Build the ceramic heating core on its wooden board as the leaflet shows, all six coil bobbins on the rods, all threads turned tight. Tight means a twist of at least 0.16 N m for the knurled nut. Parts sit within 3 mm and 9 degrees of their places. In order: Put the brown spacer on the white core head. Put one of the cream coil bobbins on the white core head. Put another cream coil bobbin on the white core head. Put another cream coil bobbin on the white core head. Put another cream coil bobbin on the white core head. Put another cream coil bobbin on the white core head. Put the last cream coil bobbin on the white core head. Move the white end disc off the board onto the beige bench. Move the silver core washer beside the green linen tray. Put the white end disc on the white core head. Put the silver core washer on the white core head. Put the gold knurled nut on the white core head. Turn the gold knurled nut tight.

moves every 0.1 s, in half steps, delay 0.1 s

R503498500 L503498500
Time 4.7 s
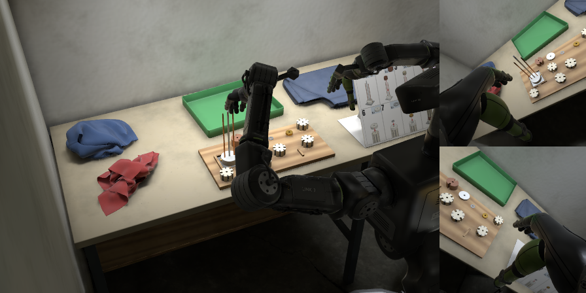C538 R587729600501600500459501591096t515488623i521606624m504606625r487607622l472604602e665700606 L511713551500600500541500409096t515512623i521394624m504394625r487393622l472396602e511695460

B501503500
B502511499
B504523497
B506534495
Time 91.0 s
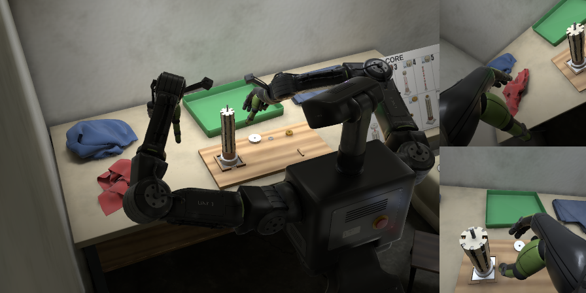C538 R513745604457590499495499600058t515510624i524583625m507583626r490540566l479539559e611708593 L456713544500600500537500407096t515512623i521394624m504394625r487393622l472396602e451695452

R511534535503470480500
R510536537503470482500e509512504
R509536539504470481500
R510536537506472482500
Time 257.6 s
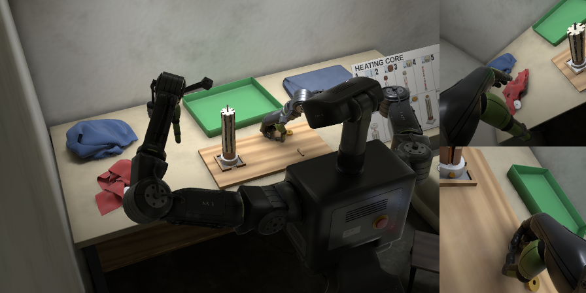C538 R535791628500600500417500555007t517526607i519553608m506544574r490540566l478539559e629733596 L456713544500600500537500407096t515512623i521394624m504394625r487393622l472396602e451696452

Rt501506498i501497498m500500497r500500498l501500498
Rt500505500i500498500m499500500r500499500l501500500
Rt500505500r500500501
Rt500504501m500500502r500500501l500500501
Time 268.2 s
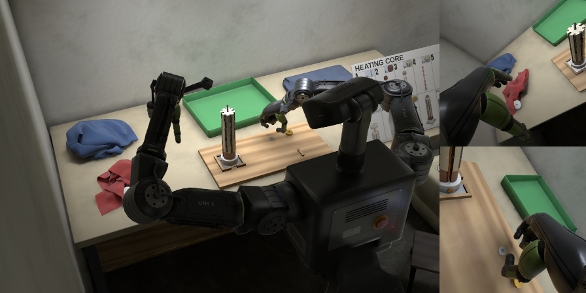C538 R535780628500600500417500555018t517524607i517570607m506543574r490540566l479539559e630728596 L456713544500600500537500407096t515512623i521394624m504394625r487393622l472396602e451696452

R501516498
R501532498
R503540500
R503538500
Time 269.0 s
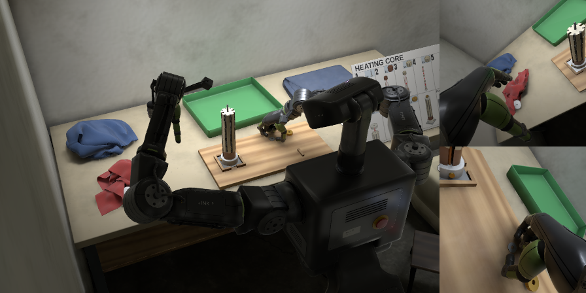C538 R535791628500600500417500555018t517524607i517570608m506543574r490540566l479539559e629733596 L456713544500600500537500407096t515512623i521394624m504394625r487393622l472396602e451696452

hold
Rt500505500i500495500
hold
hold
Ri500495500
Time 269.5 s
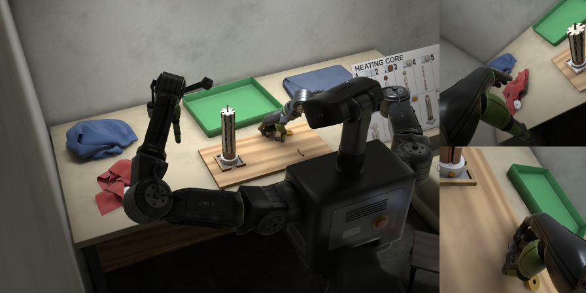C538 R536791628500600500417500555011t517528607i517566608m506543574r490540566l479539559e629733596 L456713544500600500537500407096t515512623i521394624m504394625r487393622l472396602e451696452

Ri500495500
Rt500501500
Rt500503500i500495500
Rt500504500i500495500
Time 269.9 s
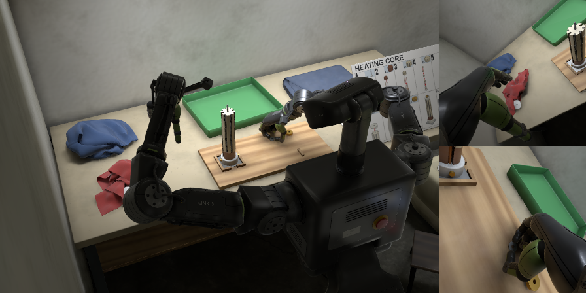C538 R536791628500600500417500555007t517530607i518561608m507543574r490540566l479539559e629733596 L456713544500600500537500407096t515512623i521394624m504394625r487393622l472396602e451696452

Ri501495500
Rt501503500i501495500
Rt500503500i500495500
Rt500503500i500495500
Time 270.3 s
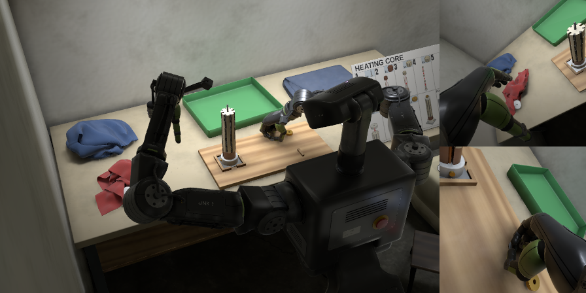C538 R536791628500600500417500555000t518534607i519555608m507543574r490540566l479539559e629733596 L456713544500600500537500407096t515512623i521394624m504394625r487393622l472396602e451696452

Rt500503500i500496500
Rt500503500
Rt500504500
Rt500505500
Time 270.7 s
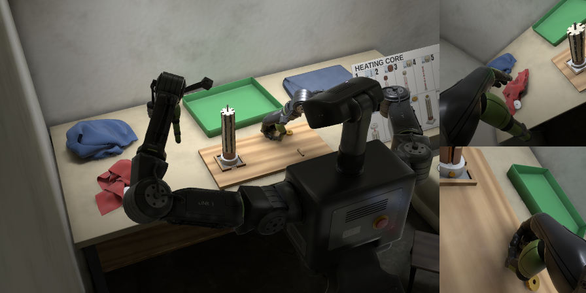C538 R535791628500600500417500555000t517538607i519551608m507543574r490540566l479539559e629733596 L456713544500600500537500407096t515512623i521394624m504394625r487393622l472396602e451696452

Rt500505499
Rt500501499i500498499
Rt501503497i501496497m500500498r500501498l500500498
Rt501504497i501495497m500500497r500500497
R501496498t501504498r500500498l501500498
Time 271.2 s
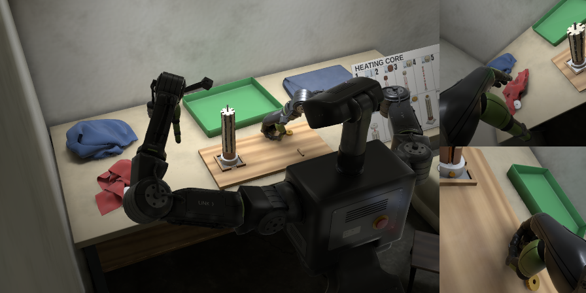C538 R536791628500600500417500555000t518540606i519551607m507543573r490540565l479539558e629733596 L456713544500600500537500407096t515512623i521394624m504394625r487393622l472396602e451696452

R501484498t500499499i500502499m500500499
R503472500t499491500i498512500m500500502r500500501l500500501
R503464500t499485501i498518501r500500502l500500502
R503460500t500488500i498516501
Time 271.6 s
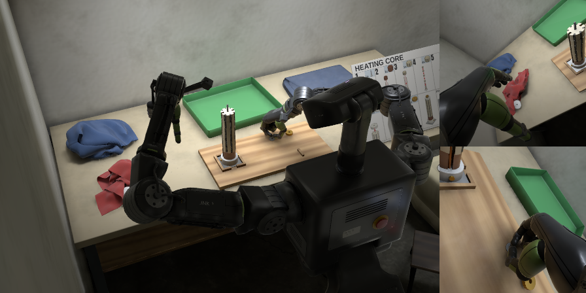C538 R536787628500600500417500555004t517533606i518561607m507543573r490540565l479539558e630731596 L456713544500600500537500407096t515512623i521394624m504394625r487393622l472396602e451696452

R501462498t500491501m499500501e497476500
R501468498t500496500l500500501
R503480500m500500501
R503494500
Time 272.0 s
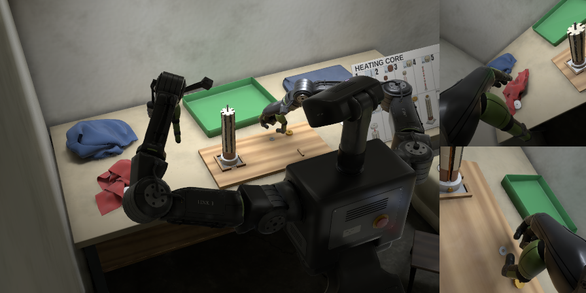C538 R535781628500600500417500555017t517524607i517570608m506543574r490540566l479539559e630727596 L456713544500600500537500407096t515512623i521394624m504394625r487393622l472396602e451695452

hold
hold
R503514500
R503532500
R501540498
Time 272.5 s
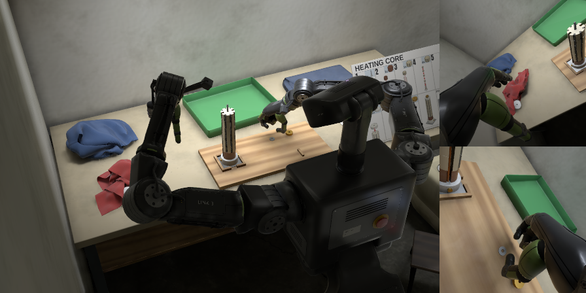C538 R535783628500600500417500555018t517524607i517570608m506543574r490540566l479539560e630729596 L456713543500600500537500407096t515512623i521394624m504394625r487393622l472396602e451695452

R500536500
R503528500
R503518500
hold
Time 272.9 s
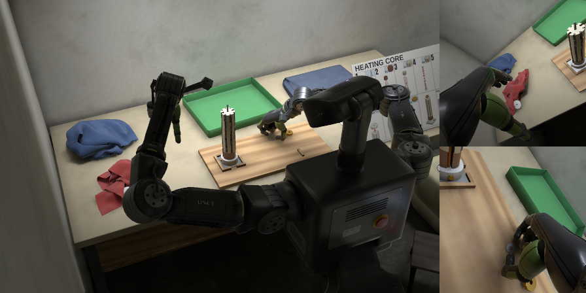C538 R535790628500600500417500555018t517524607i517570608m506543574r490540566l479539560e629732596 L456713544500600500537500407096t515512623i521394624m504394625r487393622l472396602e451695452

hold
hold
R503498500
Rt501505500i501495500
hold
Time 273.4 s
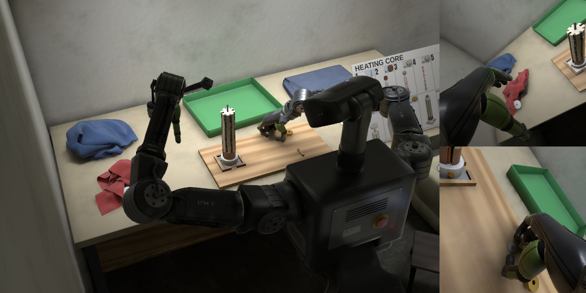C538 R535791629500600500417500555017t517524607i517569608m506543574r490540566l479539560e629733596 L456713544500600500537500407096t515512623i521394624m504394625r487393622l472396602e451695452

Ri500495500
Ri500495500
Rt500501500i500495500
Rt500502500i501495500
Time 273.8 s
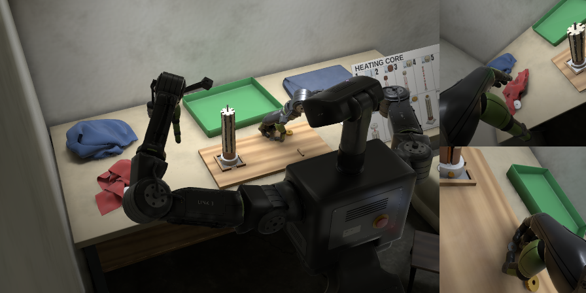C538 R535791629500600500417500555009t518529607i518563608m506543574r490540566l479539560e629733596 L456713544500600500537500407096t515512623i521394624m504394625r487393622l472396602e451695452

Rt500503500i501495500
Rt500504500i501495500
Rt500504500i501495500
Rt500504500i500495500
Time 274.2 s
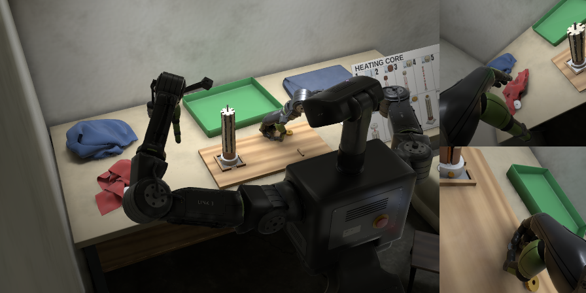C538 R535791629500600500417500555002t518533607i519556608m507543574r490540566l479539560e629733596 L456713544500600500537500407096t515512623i521394624m504394625r487393622l472396602e451695452

Rt500503500i500495500
Rt500503500
Rt500503500
Rt499504499
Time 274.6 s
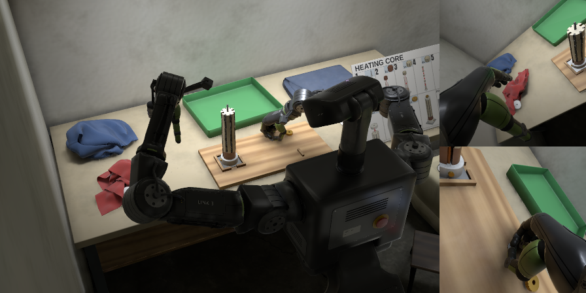C538 R535791629500600500417500555000t518536607i519552608m507543574r490540566l479539560e629733596 L456713544500600500537500407096t515512623i521394624m504394625r487393622l472396602e451695452

Rt500505499
Rt500505500
Rt500505500
Rt501501499i501497498m500500499r500500499l500500499
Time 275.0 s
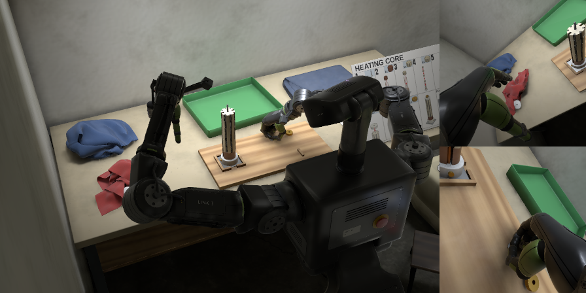C538 R535791629500600500417500555000t517541607i519552609m507543574r490540566l479539560e629733596 L456713544500600500537500407096t515512623i521394624m504394625r487393622l472396602e451695452

Rt501501498i501496498m500500497r500500497l500500498
R501496498m500500498r500500498
R501486498t500498499i500502499
R503472500t499491500i498512500m500500501r500500501l501500501
R504464498t499486501i498518500m500500502r500500502l500500502
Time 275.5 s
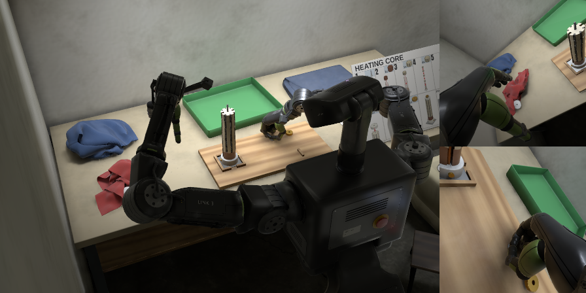C538 R535789629500600500417500555000t518539606i519552608m507543572r490540564l478539558e629732596 L456713544500600500537500407096t515512623i521394624m504394625r487393622l472396602e451695452

R502462497t499488499i497516500
R501462498t500491501i499509500l500500501e500476500 Le502500501
R503468500t500496500
R503480500i500501500
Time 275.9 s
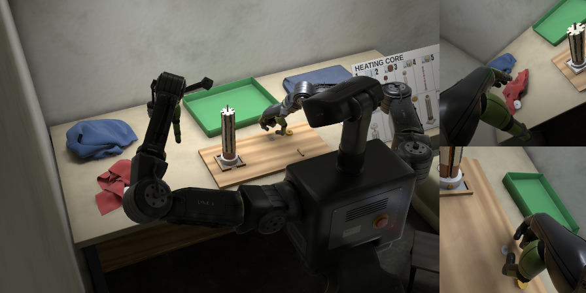C538 R535783628500600500417500555016t517526606i517569608m507543574r490540566l478539560e630729596 L456713544500600500537500407096t515512623i521394624m504394625r487393622l472396602e451695452

hold
hold
hold
R501516498
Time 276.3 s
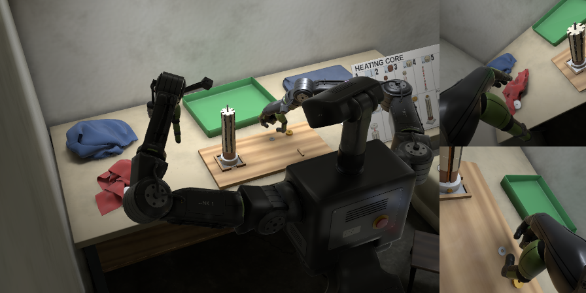C538 R535780628500600500417500555018t517524607i517570608m507543574r490540566l479539560e630727596 L456713544500600500537500407096t515512623i521394624m504394625r487393622l472396602e451695452

R502532497
R502540497
R503538500
R503530500
